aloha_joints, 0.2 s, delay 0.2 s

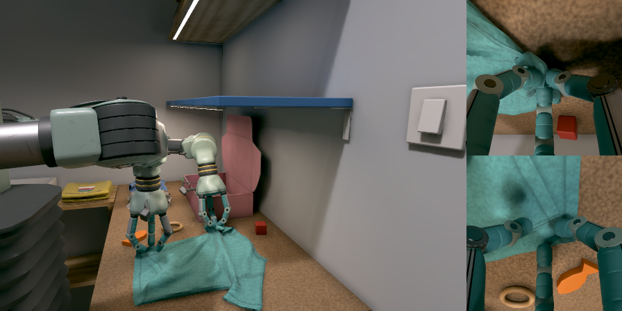R joints 96 0 -105 95 -111 88 100, 420 86 32, 0 0 -100, -85 53 1, 25, tips 0 -23 146, 17 10 145, -17 10 145. L joints 77 36 -77 78 -121 93 107, 605 181 30, 10 -28 -96, -5 96 -28, 3, tips 0 9 144, 8 -4 143, -9 -5 144. Torso joints 268. Base. Camera 465 -637 385, 23 96 -17, 97 -23 1
[1.349, 0.623, -1.346, 1.368, -2.109, 1.624, 1.861, 0.02, 0.000, 0.009, 0.144, 0.008, -0.004, 0.143, -0.009, -0.005, 0.144, 1.675, -0.007, -1.836, 1.658, -1.939, 1.540, 1.750, 0.18, 0.000, -0.023, 0.146, 0.017, 0.010, 0.145, -0.017, 0.010, 0.145, 0.268, 0.000, 0.000, 0.000]

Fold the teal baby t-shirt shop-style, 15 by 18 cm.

[1.349, 0.623, -1.346, 1.367, -2.109, 1.624, 1.860, 0.06, 0.000, -0.007, 0.133, -0.013, 0.008, 0.127, 0.013, 0.008, 0.127, 1.665, -0.003, -1.844, 1.650, -1.945, 1.533, 1.744, 0.22, 0.000, -0.024, 0.146, 0.021, 0.012, 0.147, -0.021, 0.012, 0.147, 0.268, 0.000, 0.000, 0.000]
